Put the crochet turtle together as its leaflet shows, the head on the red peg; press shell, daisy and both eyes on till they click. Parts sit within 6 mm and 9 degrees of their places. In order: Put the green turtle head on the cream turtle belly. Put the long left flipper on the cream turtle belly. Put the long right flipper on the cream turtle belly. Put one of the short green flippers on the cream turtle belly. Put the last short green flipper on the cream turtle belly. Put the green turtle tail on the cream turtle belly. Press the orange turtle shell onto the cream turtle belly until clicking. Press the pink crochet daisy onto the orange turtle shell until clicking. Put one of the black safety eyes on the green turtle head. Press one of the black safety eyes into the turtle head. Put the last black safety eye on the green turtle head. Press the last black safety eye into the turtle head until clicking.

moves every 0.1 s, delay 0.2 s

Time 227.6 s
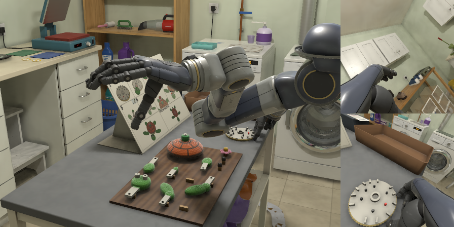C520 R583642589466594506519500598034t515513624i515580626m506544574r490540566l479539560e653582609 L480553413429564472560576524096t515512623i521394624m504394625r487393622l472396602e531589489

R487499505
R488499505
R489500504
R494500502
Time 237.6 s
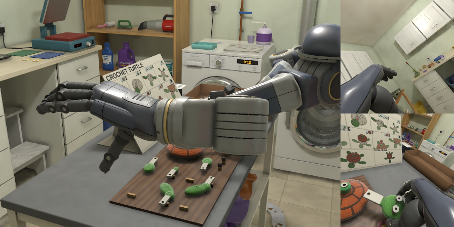C520 R552625555467594504487491599034t515513624i515580625m506545563r490542556l478542551e606576593 L473553378427565521562576482096t515512623i521394624m504394625r487393622l472396602e521568428

R541505536497517499500e534499520
R540507535497517499500e536497519
R539510534497517498500e539501516
R538513532496516498500e541504512
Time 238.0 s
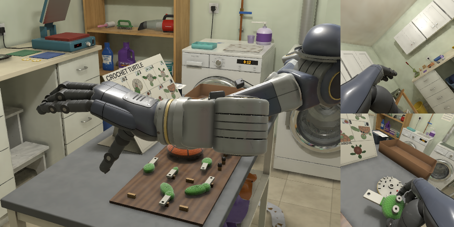C520 R569627571469595509512495599034t515513624i515580625m506545563r490542556l478542551e621578602 L473553378427565521562576482096t515512623i521394624m504394625r487393622l472396602e521568428

R531513527497513498500e536505509
R523512520498510499500e527504505
R514512511499506499500
R507512505
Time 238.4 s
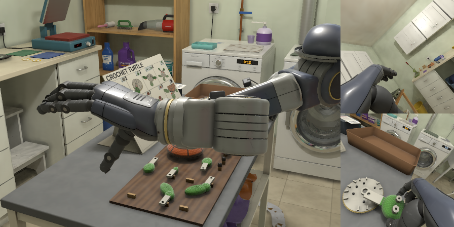C520 R584632584473596510533499594034t515513624i515580625m506545563r490542556l478542551e638579608 L473553378427565521562576482096t515512623i521394624m504394625r487393622l472396602e521568428

R502508502
hold
hold
R502499500
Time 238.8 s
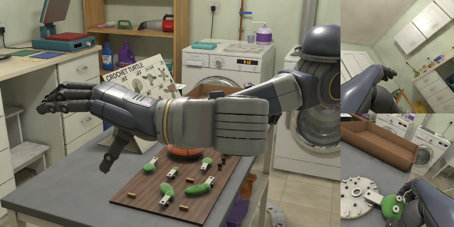C520 R586636586475596511536499593034t515513624i515580625m506545563r490542556l478542551e643580608 L473553378427565521562576482096t515512623i521394624m504394625r487393622l472396602e521568428

hold
R500502499500500501500
R499506497
R499506497
R501505499
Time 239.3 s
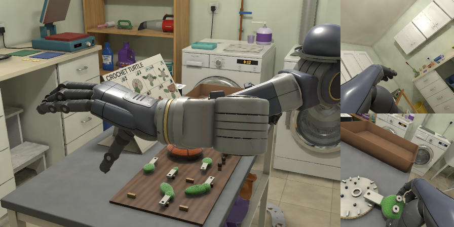C520 R586637586474596511536499593034t515513624i515580625m506545563r490542556l478542551e643581608 L473553378427565521562576482096t515512623i521394624m504394625r487393622l472396602e521568428

R502503502
R503502504
R502501502
R501502500
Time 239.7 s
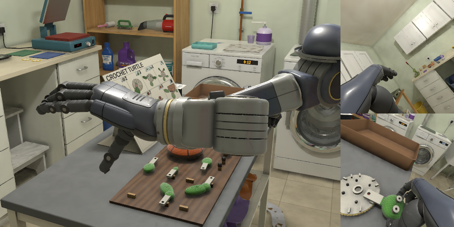C520 R585639585474596511536500593034t515513624i515580625m506545563r490542556l478542551e642582608 L473553378427565521562576482096t515512623i521394624m504394625r487393622l472396602e521568428

R500502499
R501502499
R501501500
hold
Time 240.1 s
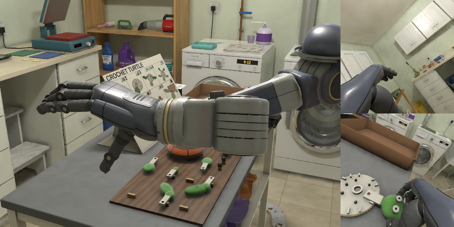C520 R586640586474596511536500593034t515513624i515580625m506545563r490542556l478542551e643582608 L473553378427565521562576482096t515512623i521394624m504394625r487393622l472396602e521568428

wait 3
R501500500
hold
hold
R501500500
hold
hold
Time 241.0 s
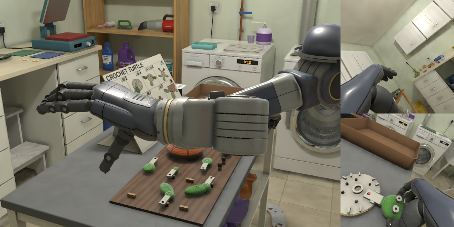C520 R585640586474596511536500593034t515513624i515580625m506545563r490542556l478542551e643582608 L473553378427565521562576482096t515512623i521394624m504394625r487393622l472396602e521568428

Rt501511499i501489499
Rt500499500i500499500
Rt500498500i500501500
Rt500498500i500503500
Rt500497500i500504500
Rt500494500i500506500m500499503r500499502l500499501
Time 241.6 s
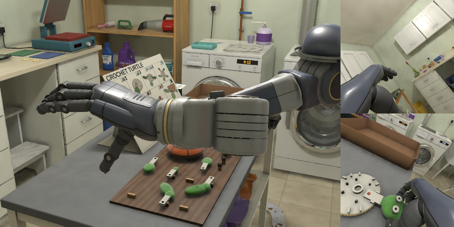C520 R585640586474596511536500593037t515511625i515581625m506545563r490542556l478542551e643582608 L473553378427565521562576482096t515512623i521394624m504394625r487393622l472396602e521568428

Rt500495500i500504500m500499506r500497503l501498505
Rt500498500m500500506r500499506l500499503
Rm500500506r500499504l501499505
Rm500500505l501499504
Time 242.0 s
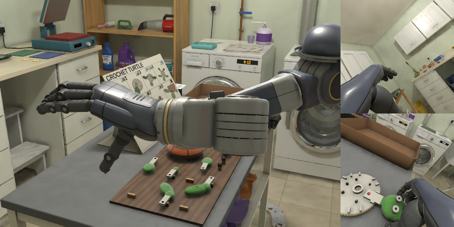C520 R585640586474596511536500593044t515506625i515587625m506544567r490540559l478540554e643582608 L473553378427565521562576482096t515512623i521394624m504394625r487393622l472396602e521568428

R501494499t500508500i500495500m500500504r500500505l501499504
R500484498500499501500t500510500r500500504e496492502
R493480490501494501500t500503500i500495500m500500501e487489502
R482484478503486500500t500502500i500495500e472492497
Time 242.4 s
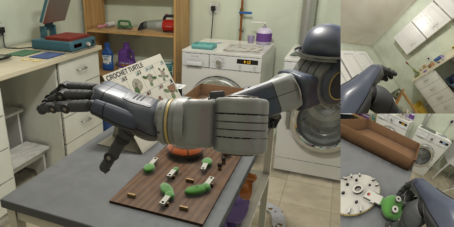C520 R585639585474596510536500593039t515510625i515584625m506544573r490540564l479539559e642582608 L473553378427565521562576482096t515512623i521394624m504394625r487393622l472396602e521568428

R473488467506479500500t500499500i500498500e459493492
R469491461507475500500t500507499i501492499m500500499r500500499l500500499e455492489
R468493459506473500500t500515498i501485498m500500497r500500497l500500497e457491486
R467494459505473501500t500501500i500499500m500500501r500500501l500500501e460489484
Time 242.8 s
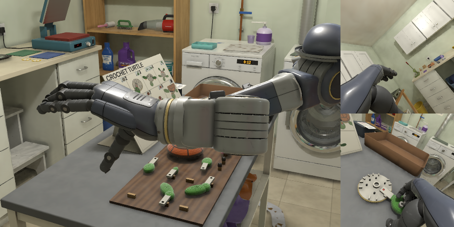C520 R576632575471595510513494599033t515513625i515580625m506544574r490540566l479539559e631578606 L473553378427565521562576482096t515512623i521394624m504394625r487393622l472396602e521568428

R467494459505473501500l500500501e463487483
R467494459505472501500m500500502r500500502e467486482
R467495459505472501500e470486481
R467495459505473501500e473486482
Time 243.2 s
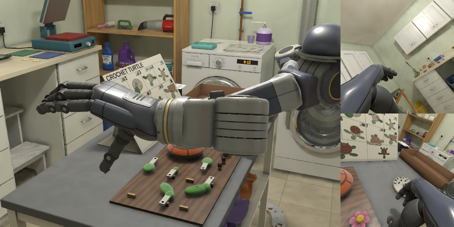C520 R561629556468595505473485595028t515517624i515576625m506544574r490540566l479539559e613574599 L473553378427565521562576482096t515512623i521394624m504394625r487393622l472396602e521568428

R466495459505473501500e476486482
R466495459505472500500e479484483
R466496459506472500500e481484484
R466497459506473500500e482485483
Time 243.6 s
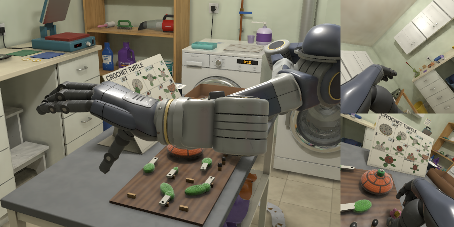C520 R546628538467594500437478575030t515516624i515577625m506544574r490540566l478539559e601568591 L473553378427565521562576482096t515512623i521394624m504394625r487393622l472396602e521568428

R466497459505473499500e484487482
R466497459505472499500e486486483
R466498459505472499500e486486481
R466499460506473498500e486488479
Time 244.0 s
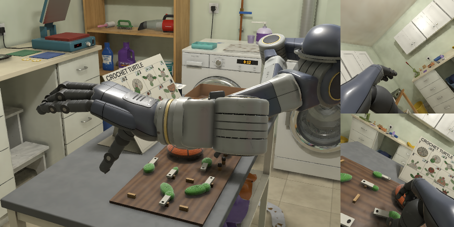C520 R531626519469595495413474541030t515516624i515577625m506544574r490540566l478539559e593561583 L473553378427565521562576482096t515512623i521394624m504394625r487393622l472396602e521568428

R466499460506473497500e485488474
R465499459506472494500e484485470
R467500462506474493500e485485465 Le500501500
R471499468505478493500e487490464 Le500501500
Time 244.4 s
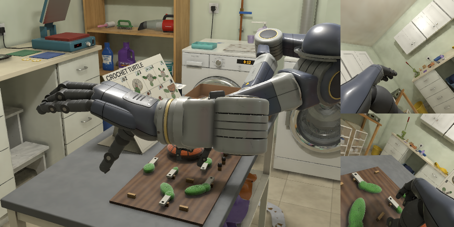C520 R516627501477597493403477499030t515516624i515577625m506544574r490540566l478539559e586555573 L473553378427565521562576482096t515512623i521394624m504394625r487393622l472396602e521568429

R475499473504481493500e490498466 Le500500501
R482504480502486495500e492509473
R490510488501492497500e496515482
R496509496501496498500e498510489
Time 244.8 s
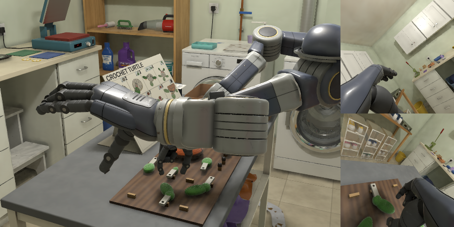C520 R504627486489599496406489467030t515516624i515577625m506544574r490540566l478539559e581551557 L473553378427565521562576482096t515512623i521394624m504394625r487393622l472396602e521568429

R500504500e499504495
Re500501499
hold
hold
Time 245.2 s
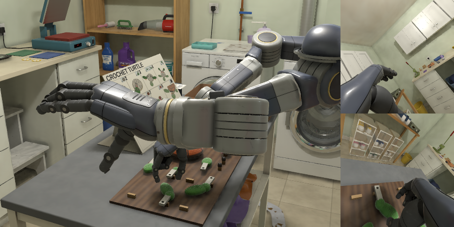C520 R502631484492600497408492461030t515516624i515577625m506544574r490540566l478539559e579554552 L473553378427565521562576482096t515512623i521394624m504394625r487393622l472396602e521568429

hold
R501506500
R501513499
R501515499
R502514499t500504500i500496500
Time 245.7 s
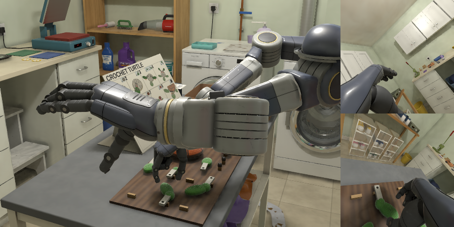C520 R502631484492600496408491462030t515516624i515577625m506544574r490540566l478539559e579555552 L473553378427565521562576482096t515512623i521394624m504394625r487393622l472396602e521568428

R501512500500500501500t500506500m500500499
R502510500t500503500i500498500m500499500
R502505501t500506499i500495499m500500499r500500499
Rt499500500i499500500m500500501r500501500
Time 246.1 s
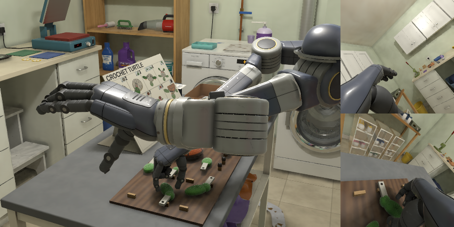C520 R502638484492600496408491462025t515519624i515574625m506544574r490540566l478539559e579559550 L473553378427565521562576482096t515512623i521394624m504394625r487393622l472396602e521568428

Rt500499500i500501500
Rt500502500i500498500m500500501
Rt500504500i500496500
hold
Rt500504500i500497500r500499500
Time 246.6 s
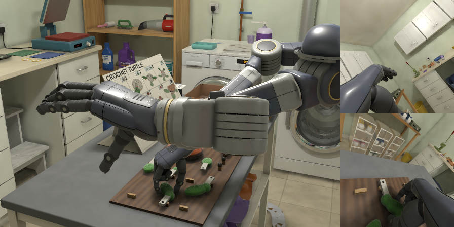C520 R502640484492600496408491462022t515521624i515573625m506543575r490541566l478539559e579560550 L473553378427565521562576482096t515512623i521394624m504394625r487393622l472396602e521568428

R501499500t500499500i500496500
Rt501506499i501494499m500500499r500500499
Rt501512497i502489497m500500497r500500497l500500497
Rt501512497i501492498l501500497
R502498500t501512497i501491498m500500497r500500497
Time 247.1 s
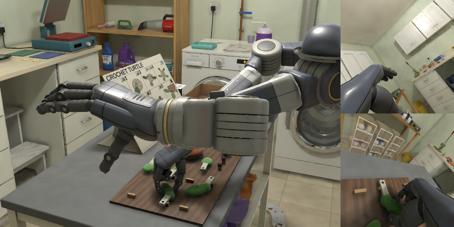C520 R502639484492600496408491462017t515524624i515569625m506543574r490540566l478539559e579560550 L473553378427565521562576482096t515512623i521394624m504394625r487393622l472396602e521568428

R502492500i501490498m500500497r500500497l501501498
R502486500i501489498m500500497r500500497l501501498
R502484501t501511498m500500497r500500497l500500498
R502486500i501488497m500500497r500500497l500500498
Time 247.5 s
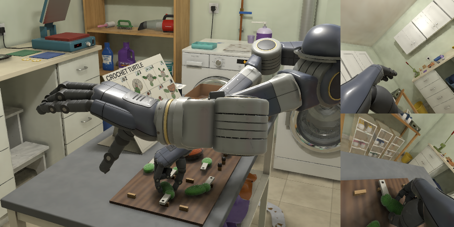C520 R502637484492600496408491462015t515526624i516569625m506543570r490540562l479540555e579560550 L473553378427565521562576482096t515512623i521394624m504394625r487393622l472396602e521568428

R501491500t501512497i501487497m500500497l500500498
Rt501513497m500500497r500501498l500501498
Rm500500497l500501498
Rt501514497i502487497m500501498r499501498
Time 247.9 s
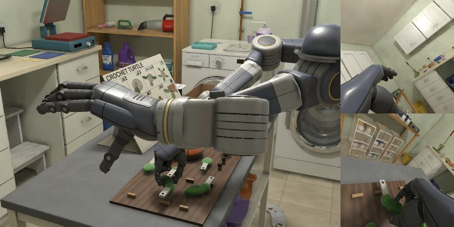C520 R502633484492600496408491462015t515526624i515569625m506544566r491540559l479540553e579557552 L473553378427565521562576482096t515512623i521394624m504394625r487393622l472396602e521568428

Ri502486496m500501498r499501499l500501499
Rt501515496m500501499e501507501
Ri502485496r500502499e503519505
R502500500t501516496e504526505
Re505526504
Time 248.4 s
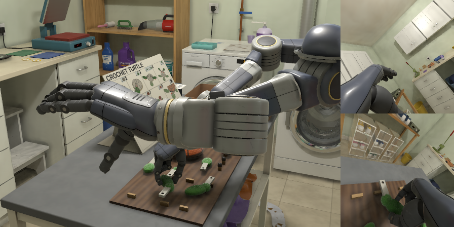C520 R502633484492600496408491462016t515526624i515568625m506545563r490541557l478542551e580558552 L473553378427565521562576482096t515512623i521394624m504394625r487393622l472396602e521568428

Ri502485496e505526501
Rt501517495i502484496e506526499
Re506525497
Rt502518495e507526495
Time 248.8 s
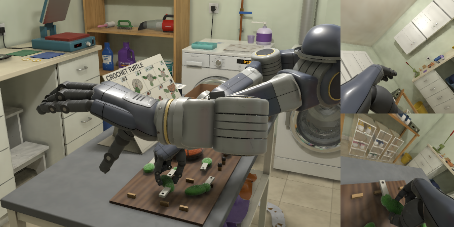C520 R502633484492600496408491462016t515526624i515568625m506545563r490543556l478542551e582569555 L473553378427565521562576482096t515512623i521394624m504394625r487393622l472396602e521568428

Ri503482495e507525493
Re507523491
Rt502518495e508522490
Re508521488
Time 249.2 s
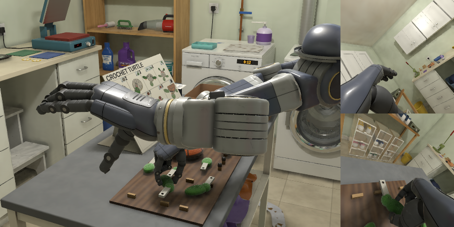C520 R502633484492600496408491462015t515526624i515569625m506545563r490543556l478542551e585580553 L473553378427565521562576482096t515512623i521394624m504394625r487393622l472396602e521568428

Re508520487
Re508519485
Re508517484
Re508515483
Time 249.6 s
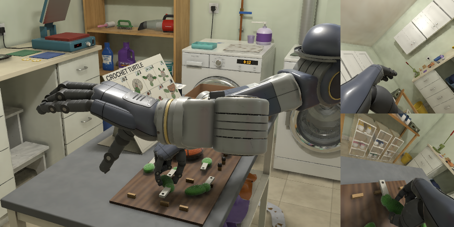C520 R502633484492600496408491462015t515526624i515569625m506545563r490543556l478542551e589589549 L473553378427565521562576482096t515512623i521394624m504394625r487393622l472396602e521568428

Re508514482
R504498504500500501500e511516488
R510495514499501504500e516520502
R517492526499503507500e523525516
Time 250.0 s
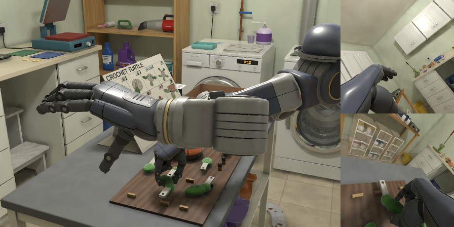C520 R502633484492600496408491462015t515526624i515569625m506545563r490543556l478542551e593597543 L473553378427565521562576482096t515512623i521394624m504394625r487393622l472396602e521568429

R524490536498505508500
R528490541498505508500
R529490544499505508500
R530492544500505507500
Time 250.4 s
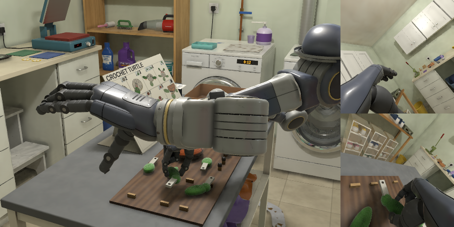C520 R508630494483598495408482466015t515526624i515569625m506545563r490543556l478542551e603608548 L473553378427565521562576482096t515512623i521394624m504394625r487393622l472396602e521568429

R529494544500505505500
R529496544500506504500
R529497545501506503500
R529498545501505502500
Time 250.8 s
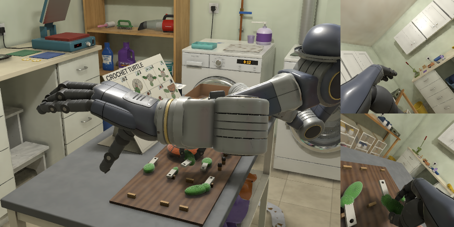C520 R520627514472596495408472473015t515526624i515569625m506545563r490543556l478542551e621619554 L473553378427565521562576482096t515512623i521394624m504394625r487393622l472396602e521568428

R529498545501505501500
R529499544502505501500
R528499544502505500500
R528499545501506500500
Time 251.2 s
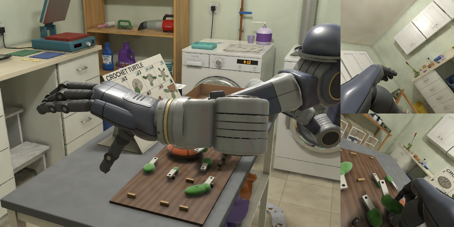C520 R532626534468595499407468481015t515526624i515569625m506545563r490543556l478542551e637625553 L473553378427565521562576482096t515512623i521394624m504394625r487393622l472396602e521568428

R528500545501506499500
R528501544502505499500
R528501544502505498500
R528500545501506498500
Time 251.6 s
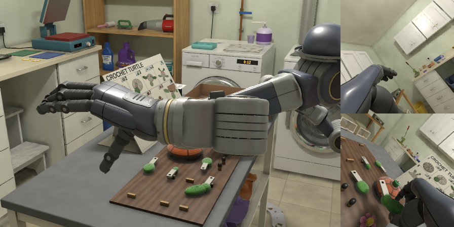C520 R543626554468595504406468489015t515526624i515569625m506545563r490543556l478542551e648627548 L473553378427565521562576482096t515512623i521394624m504394625r487393622l472396602e521568428

R527501545501506497500
R527502545502506497500
R528502545501506497500
R528503545500506496500
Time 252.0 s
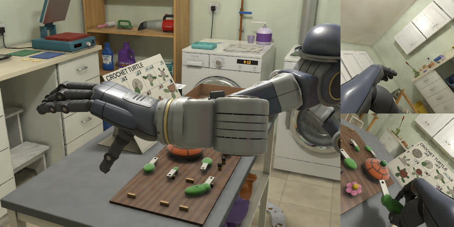C520 R555626573471595508404471496015t515526624i515569625m506545563r490543556l478542551e652628545 L473553378427565521562576482096t515512623i521394624m504394625r487393622l472396602e521568428

R527506546498505494500
R526509546495505493500
R526511545493505493500
R523511540493504493500
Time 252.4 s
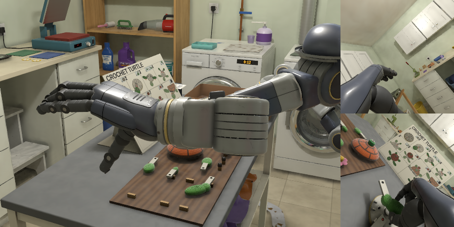C520 R567628593478597510403477504015t515526624i515569625m506545563r490543556l478542551e651627548 L473553378427565521562576482096t515512623i521394624m504394625r487393622l472396602e521568428

R519511532494503494500e497495523
R514511522496503495500
R508512512498502497500
R503510504
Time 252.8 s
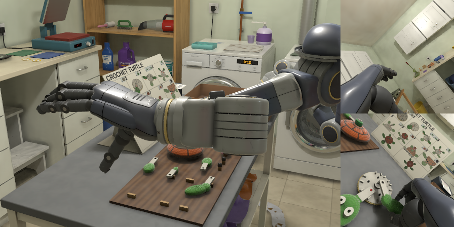C520 R576633610488599501401488512015t515526624i515569625m506545563r490543556l478542551e648626558 L473553378427565521562576482096t515512623i521394624m504394625r487393622l472396602e521568428

R501506501
hold
hold
R502503498500503500500
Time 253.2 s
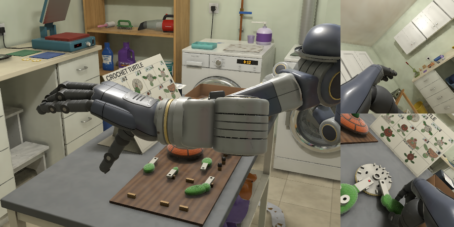C520 R578637613491600499401491514015t515526624i515569625m506545563r490543556l478542551e648625559 L473553378427565521562576482096t515512623i521394624m504394625r487393622l472396602e521568428

R503506497500506501500
R503506498500505501500
R502505499
R502504498
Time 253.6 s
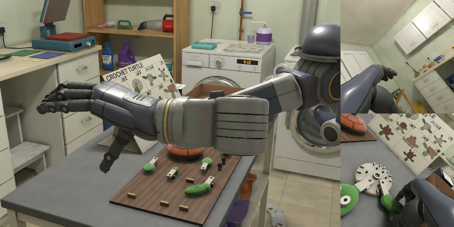C520 R579639613490600500402491518015t515526624i515569625m506545563r490543556l478542551e649626556 L473553378427565521562576482096t515512623i521394624m504394625r487393622l472396602e521568428

R503502497
R502502498
R501502501
R501502501
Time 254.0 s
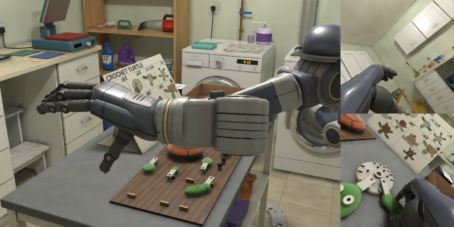C520 R579641612490600500402490520015t515526624i515569625m506545563r490543556l478542551e650627554 L473553378427565521562576482096t515512623i521394624m504394625r487393622l472396602e521568428

R501502501
hold
hold
hold
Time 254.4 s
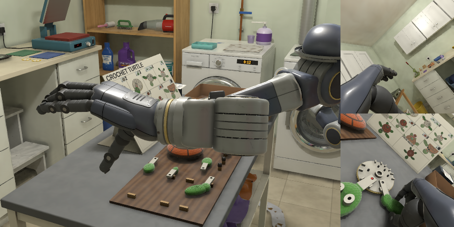C520 R579642612490600500402490520015t515526624i515569625m506545563r490543556l478542551e650627554 L473553378427565521562576482096t515512623i521394624m504394625r487393622l472396602e521568428

Li499500500m500507500r500502500
Li497500500m500533494r500520501l501508504
Li495500500m501555473r501552487l503537506
Li495500500m502550457r502562457l507561486
Lm502527461r502541447l506553460
